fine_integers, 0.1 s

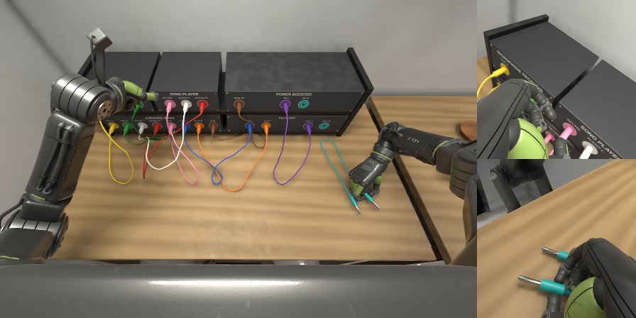R 332 -421 -4, -50 -18 -85, -35 94 1, 6, tips 18 29 105, 18 57 107, 7 43 74, -10 40 66, -22 39 59. L 526 239 268, 54 -52 -66, -56 -81 18, 15, tips 17 -26 107, 17 -68 108, 6 -44 74, -10 -40 66, -21 -39 59. Base. Head 0 58. Camera 90 1 639, 52 0 -85, 0 -100 0
33192,-42117,-392,4619,-25430,1189,600,1813,2921,10532,1849,5721,10733,661,4320,7396,-978,4032,6564,-2162,3939,5906,52554,23885,26780,24576,-6683,10142,1486,1726,-2599,10670,1723,-6784,10799,598,-4386,7389,-997,-4014,6578,-2113,-3935,5924,0,0,0,18,10171

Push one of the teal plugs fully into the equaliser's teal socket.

33107,-42256,-745,4617,-25405,1233,623,1720,2776,10593,1840,5408,10819,589,4342,7487,-981,4079,6489,-2145,3940,5916,52590,23849,26769,24581,-6683,10134,1492,1680,-2545,10665,1740,-6822,10808,597,-4396,7409,-1004,-4036,6580,-2148,-3932,5899,4,-2,-1,22,10166
